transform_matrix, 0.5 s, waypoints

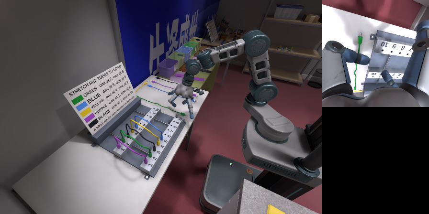R 571 28 912, 14 15 -98, 58 79 20, 47, tips 0 -30 129, 124 0 138, 0 36 137, -124 0 138. Base. Camera 384 711 1515, 31 -69 -66, -91 -42 1
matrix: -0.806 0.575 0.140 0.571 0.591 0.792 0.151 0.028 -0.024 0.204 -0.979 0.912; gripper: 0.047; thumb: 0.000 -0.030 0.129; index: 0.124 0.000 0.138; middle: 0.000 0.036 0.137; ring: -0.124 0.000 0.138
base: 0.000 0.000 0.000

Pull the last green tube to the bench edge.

matrix: -0.649 0.760 0.034 0.557 0.760 0.649 0.032 -0.014 0.002 0.047 -0.999 0.872; gripper: 0.024; thumb: 0.000 -0.018 0.124; index: 0.122 0.000 0.140; middle: 0.000 0.022 0.123; ring: -0.121 0.000 0.140
base: 0.000 0.000 -0.001
